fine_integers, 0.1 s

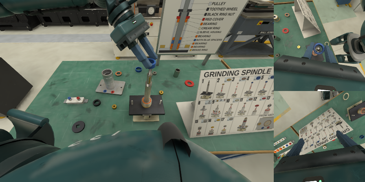R 386 -306 391, 0 0 -100, 0 100 0, 110. L 386 53 314, -16 -66 -73, -97 23 0, 36. Base. Head 15 50. Camera 104 20 502, 62 17 -77, 26 -97 0
38623,-30600,39094,5,31414,-1,11000,38619,5335,31440,15432,-19527,6020,3615,0,0,0,2633,8734

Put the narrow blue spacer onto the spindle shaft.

38621,-30600,39095,5,31414,-1,11000,38600,5019,29440,15433,-19525,6022,2615,6,3,0,2629,8733
